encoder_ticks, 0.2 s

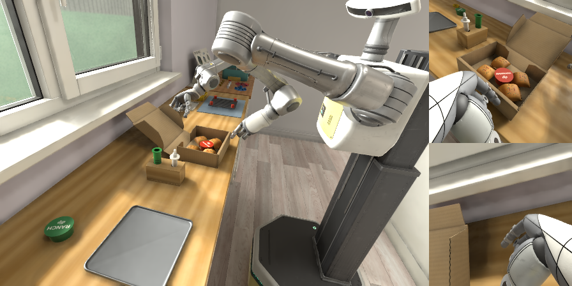R joints 87 55 -100 82 -94 20 -89, 749 -103 74, 8 71 -70, 94 -29 -20, 53, tips 11 4 134, 16 99 135, 7 47 80, -11 44 71. L joints 105 26 -98 134 -125 90 25, 433 -17 76, 37 -56 -74, -60 -75 27, 52, tips 11 -4 134, 16 -97 135, 6 -47 81, -11 -43 71. Torso joints 642. Base. Camera 400 825 468, 15 -86 -48, -98 -21 7
3043,2674,905,2976,975,2271,1032,53,11,4,134,16,99,135,7,47,80,-11,44,71,3244,2339,937,3571,625,3072,2338,52,11,-4,134,16,-97,135,6,-47,81,-11,-43,71,642,0,0,2048

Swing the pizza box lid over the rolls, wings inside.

2891,2649,1055,2890,1226,2263,609,53,11,4,134,16,98,135,7,47,80,-11,44,71,3232,2330,928,3562,612,3072,2339,52,11,-4,134,16,-98,135,6,-47,80,-11,-43,71,642,0,0,2048
